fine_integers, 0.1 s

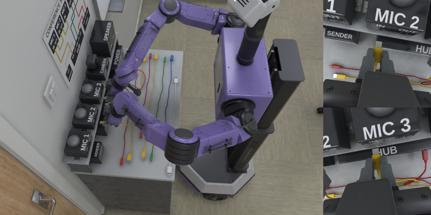R 602 39 158, 48 2 -88, -3 -100 -4, 16. L 592 165 157, 50 -2 -87, -3 -100 0, 16. Base. Camera 308 730 1271, 4 -50 -86, -100 -6 -1
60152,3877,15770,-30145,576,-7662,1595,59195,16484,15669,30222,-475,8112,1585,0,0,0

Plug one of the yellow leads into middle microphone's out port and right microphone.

60881,3740,15753,-30169,591,-7673,0,59193,16483,15670,30222,-469,8109,0,-22,0,-4
